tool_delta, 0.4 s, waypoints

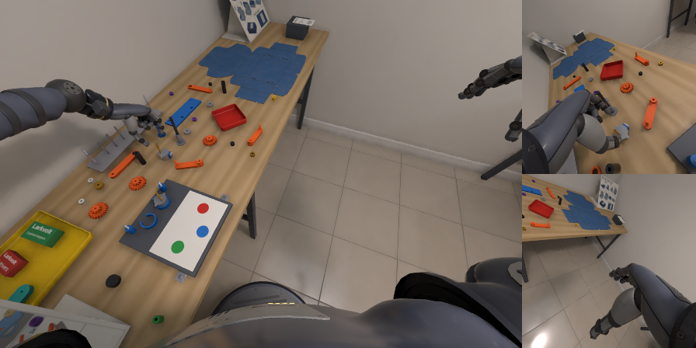R 429 266 320, 0 100 0, -14 0 99, 96, tips 15 -12 123, 21 106 124, 4 106 125, -13 107 122, -28 104 102. L -342 490 476, 20 97 -13, -55 0 -84, 29, tips 15 -16 124, 15 -77 125, 6 -43 74, -10 -40 66, -21 -39 59. Base. Camera 1394, 0 83 56, 100 0 0

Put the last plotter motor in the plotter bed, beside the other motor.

R500500500 L481502577499500504501t500499500i500500500m500500499r500500500l500500500 B500500500
